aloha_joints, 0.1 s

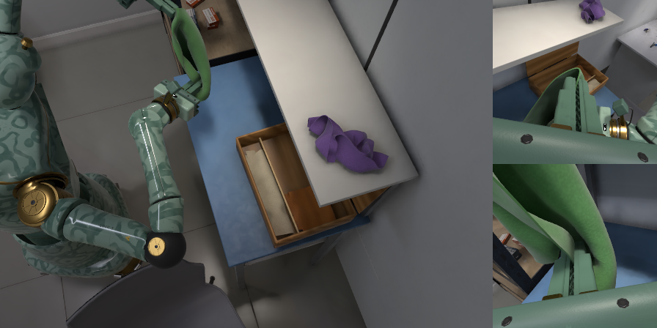R joints 121 51 -84 131 -160 67 53, 606 -91 246, 85 45 -28, 47 -88 -1, 2. L joints 163 24 -105 84 -56 42 -9, 584 -43 468, 49 -79 -38, -85 -53 0, 2. Torso joints 129. Base. Camera 436 -704 1144, 18 35 -92, 89 -45 0
[2.853, 0.426, -1.825, 1.469, -0.974, 0.739, -0.155, 0.02, 2.103, 0.885, -1.465, 2.285, -2.799, 1.173, 0.930, 0.02, 0.129, 0.000, 0.000, 0.000]

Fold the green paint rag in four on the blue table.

[2.856, 0.428, -1.826, 1.471, -0.975, 0.739, -0.153, 0.00, 2.104, 0.884, -1.464, 2.286, -2.798, 1.171, 0.931, 0.01, 0.129, 0.000, 0.000, -0.002]
